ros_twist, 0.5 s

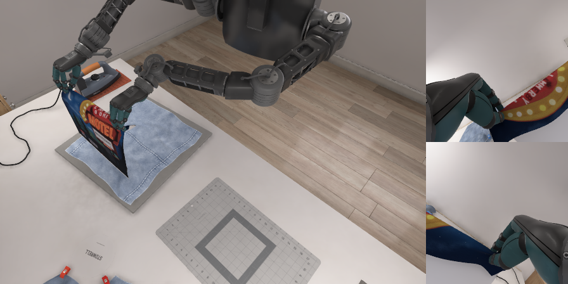R 580 -524 319, 47 -8 -88, 86 -15 48, 0, tips 16 36 125, 21 51 126, 4 50 126, -13 47 122. L 618 -243 314, 47 -8 -88, -87 15 -47, 0, tips 15 -37 124, 21 -52 125, 4 -53 125, -13 -47 122. Base. Camera 1017 331 986, -56 -31 -77, -49 87 1

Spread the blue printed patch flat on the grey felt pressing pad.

right_twist: {linear: {x: 0.000, y: 0.044, z: -0.029}, angular: {x: 0.01, y: 0.06, z: 0.11}}
right_gripper: {position: 0.000}
right_thumb: {thumb_x: 0.000, thumb_y: 0.000, thumb_z: 0.000}
right_index: {index_x: 0.000, index_y: 0.000, index_z: 0.000}
right_middle: {middle_x: 0.000, middle_y: 0.000, middle_z: 0.000}
right_ring: {ring_x: 0.000, ring_y: 0.000, ring_z: 0.000}
left_twist: {linear: {x: -0.032, y: 0.046, z: -0.029}, angular: {x: 0.01, y: 0.06, z: 0.09}}
left_gripper: {position: 0.000}
left_thumb: {thumb_x: 0.000, thumb_y: 0.000, thumb_z: 0.000}
left_index: {index_x: 0.000, index_y: 0.000, index_z: 0.000}
left_middle: {middle_x: 0.000, middle_y: 0.000, middle_z: 0.000}
left_ring: {ring_x: 0.000, ring_y: 0.000, ring_z: 0.000}
cmd_vel: {linear: {x: 0.000, y: 0.000}, angular: {z: 0.000}}
